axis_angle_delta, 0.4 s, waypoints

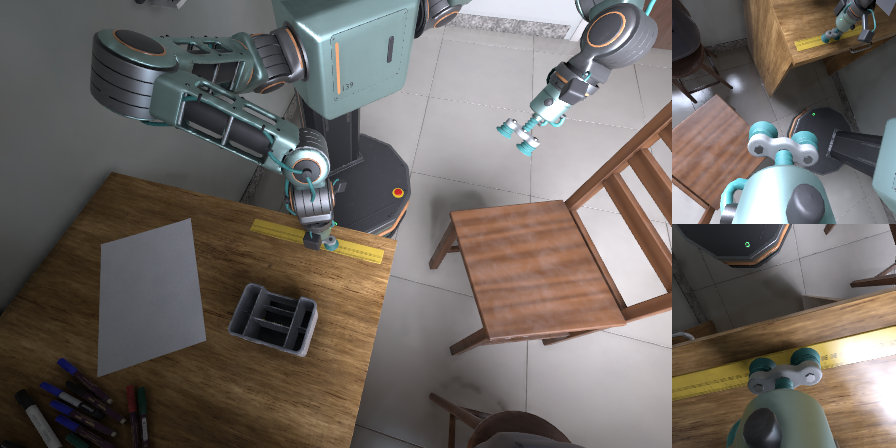R 449 -308 -2, 0 0 -100, 71 71 0, 40. L 535 64 201, -4 -47 -88, -98 -15 13, 40. Camera 760 -402 663, -44 19 -88, 47 88 -5

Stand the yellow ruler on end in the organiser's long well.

right position: 0.0 0.0 -0.1; gripper: 0.0
left position: 0.0 0.0 0.0
